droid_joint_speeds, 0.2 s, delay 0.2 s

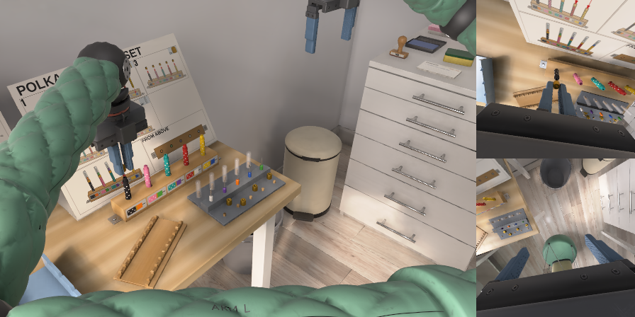R joints 93 34 -62 113 -75 116 -97, 636 -80 308, 0 0 -100, 0 -100 0, 110. L joints 104 61 -99 105 97 -92 51, 750 382 126, 0 0 -100, 13 -99 0, 12. Torso joints 443. Camera 108 635 620, 61 -53 -59, -65 -76 1

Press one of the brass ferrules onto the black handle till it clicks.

[0.00, 0.00, 0.00, 0.00, 0.00, 0.00, 0.00, 0.00, 0.00, 0.00, 0.00, -0.01, 0.00, 0.00, -0.01, 1.00, 0.000]
